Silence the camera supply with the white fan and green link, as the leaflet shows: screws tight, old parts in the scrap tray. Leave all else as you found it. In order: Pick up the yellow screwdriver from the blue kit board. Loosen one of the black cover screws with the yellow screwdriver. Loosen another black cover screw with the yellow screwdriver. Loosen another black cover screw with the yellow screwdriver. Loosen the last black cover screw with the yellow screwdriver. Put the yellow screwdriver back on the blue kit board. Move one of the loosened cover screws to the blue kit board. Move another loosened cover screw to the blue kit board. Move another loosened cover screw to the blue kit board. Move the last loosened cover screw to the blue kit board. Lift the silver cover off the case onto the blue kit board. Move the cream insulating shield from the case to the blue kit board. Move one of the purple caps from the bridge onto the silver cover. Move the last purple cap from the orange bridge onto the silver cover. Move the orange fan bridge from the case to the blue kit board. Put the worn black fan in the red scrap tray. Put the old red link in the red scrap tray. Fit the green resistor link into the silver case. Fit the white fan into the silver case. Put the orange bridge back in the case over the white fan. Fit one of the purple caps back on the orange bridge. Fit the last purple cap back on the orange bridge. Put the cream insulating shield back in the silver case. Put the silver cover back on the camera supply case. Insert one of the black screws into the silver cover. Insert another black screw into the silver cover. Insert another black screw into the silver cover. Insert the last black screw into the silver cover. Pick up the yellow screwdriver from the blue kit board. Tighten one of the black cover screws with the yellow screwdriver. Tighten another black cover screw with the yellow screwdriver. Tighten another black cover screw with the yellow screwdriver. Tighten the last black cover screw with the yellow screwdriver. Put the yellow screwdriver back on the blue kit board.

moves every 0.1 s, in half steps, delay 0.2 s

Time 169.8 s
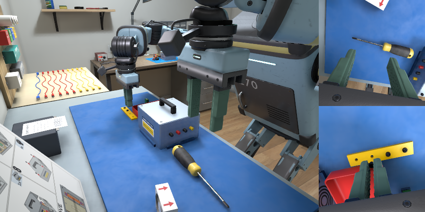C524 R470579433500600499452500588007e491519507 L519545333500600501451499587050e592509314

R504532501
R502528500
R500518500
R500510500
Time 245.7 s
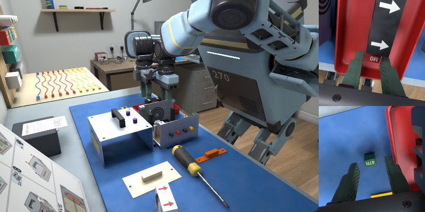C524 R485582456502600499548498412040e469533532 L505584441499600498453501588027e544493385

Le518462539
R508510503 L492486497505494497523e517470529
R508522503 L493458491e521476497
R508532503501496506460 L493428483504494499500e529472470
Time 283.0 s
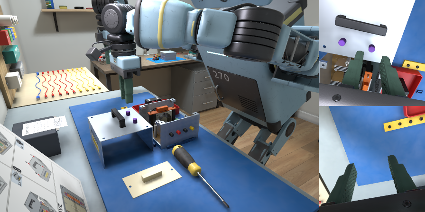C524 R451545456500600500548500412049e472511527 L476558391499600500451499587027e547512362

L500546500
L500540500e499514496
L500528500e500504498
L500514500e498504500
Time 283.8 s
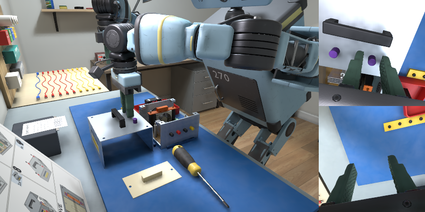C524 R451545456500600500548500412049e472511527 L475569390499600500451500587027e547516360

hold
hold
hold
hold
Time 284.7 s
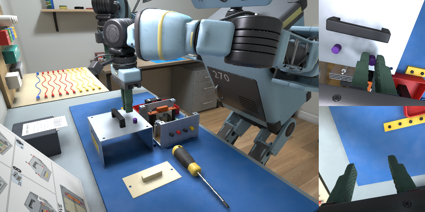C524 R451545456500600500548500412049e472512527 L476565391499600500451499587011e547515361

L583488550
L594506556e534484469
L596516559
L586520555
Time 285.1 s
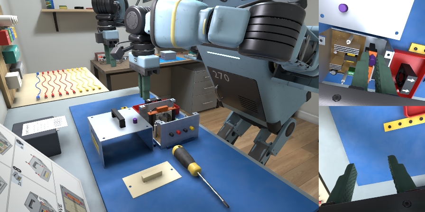C524 R451545456500600500548500412049e472512527 L490559400499600500451499587011e553510356

L573522547
L551518533
L531510519
L513504508
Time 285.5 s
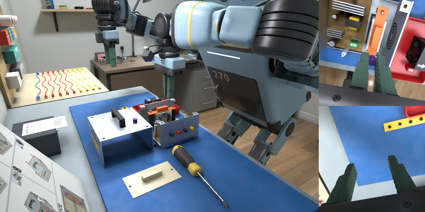C524 R451545456500600500548500412049e472512527 L508563411499600500451500587011e558509352

L504502503
hold
hold
L498514502
L498526502e495504503
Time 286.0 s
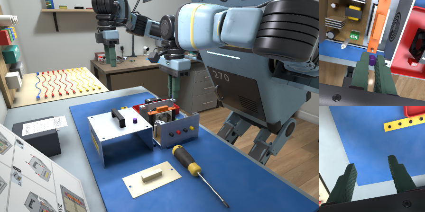C524 R451545456500600500548500412049e472511527 L511564413500600500451499587011e558509351

L500532502
L500530500
L500528500
L500522500
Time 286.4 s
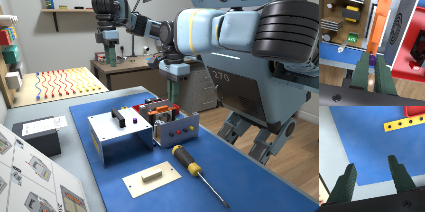C524 R451545456500600500548500412049e472512527 L510569413500600500451500587011e557510351

L500520500
hold
hold
L500510502
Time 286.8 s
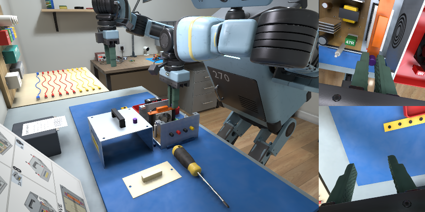C524 R452545456500600500548500412049e472512527 L510573413500600500451500587011e557513351

L500518502
L500526502
L500532502
L500534502
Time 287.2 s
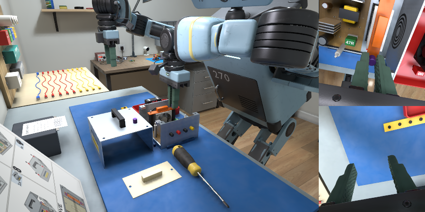C524 R452545456499600500548500412049e472512527 L510573413499600500451499587011e557513351

hold
hold
L500522502
L500514502
L500506502
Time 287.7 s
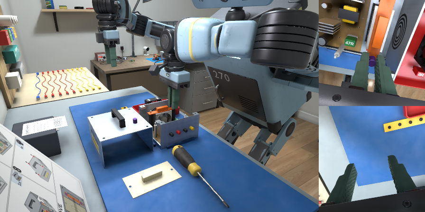C524 R452545456500600500548500412049e472512527 L510574413499600500451500587011e557513351

L500498502
L500496502
hold
hold
L500496502500500500510
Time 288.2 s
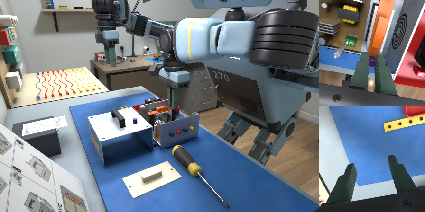C524 R451545456500600500548500412049e472512527 L510574413500600500451500587011e556513351

hold
L500498500
hold
L498496498
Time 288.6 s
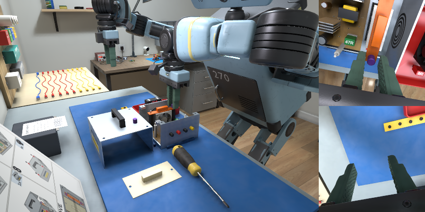C524 R451545456500600500548500412049e472511527 L510573413500600500451500587021e556513351

L500486500
L498468498500500500506
L495450493
L481444479e512472500
L465454456
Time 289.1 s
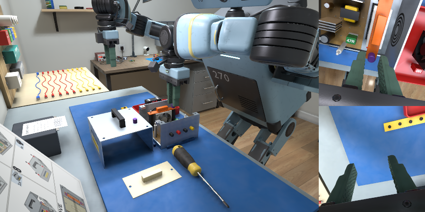C524 R451545456500600500548500412049e472512527 L510569413500600500451500587024e557511351

L450468437
L440480425
L434488420
L433494418e493508503
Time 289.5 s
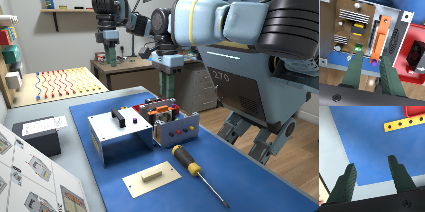C524 R452545456500600500548500412049e472512527 L503559404500600500451500587027e559508350

L438498425e488506508
L446502434e488504510
L460504451e486508510
L473502469e488508508
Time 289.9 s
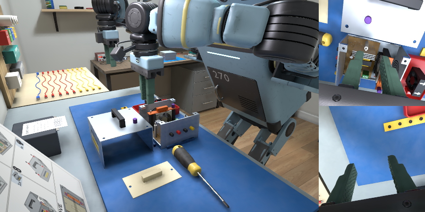C524 R451545456500600500548500412049e472511527 L489557386500600501451499587027e558510351

L485502483e495502505
Le495500503
hold
hold
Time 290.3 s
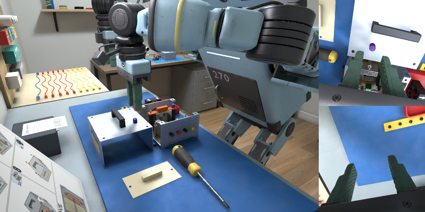C524 R451545456500600500548500412049e472512527 L483558378500600500451500587027e555511353

hold
L500510500
L498522500
L498538502
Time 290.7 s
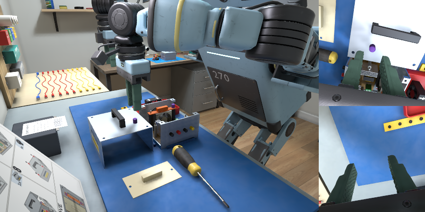C524 R451545456500600500548500412049e472512527 L482558378500600500451500587027e555511353

L498546502
L500540500
L500528500
L500514500
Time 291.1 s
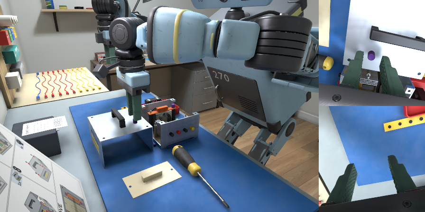C524 R451545456500600500548500412049e472512527 L482566379500600500451500587027e555515352

hold
hold
L500500500500500500473
hold
hold
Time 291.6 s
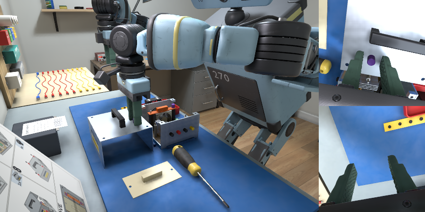C524 R451545456500600500548500412049e472512527 L482569379500600500451500587027e555517351

hold
hold
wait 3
L500488500
L500474500
